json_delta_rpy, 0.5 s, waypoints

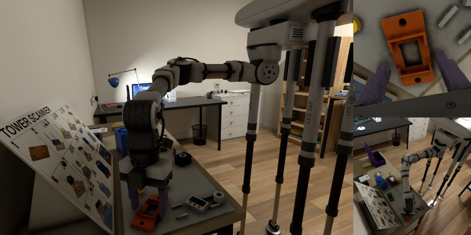R 801 240 851, 0 1 -100, -76 65 0, 64. Base. Camera 862 607 1160, -34 -91 -24, -93 36 -3

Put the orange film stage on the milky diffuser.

{"arm": {"position": {"x": -0.1, "y": 0.2, "z": -9.2}, "grip": 0.52}, "base": {"forward": 0.0, "left": 0.1, "turn_left": 0.0}}
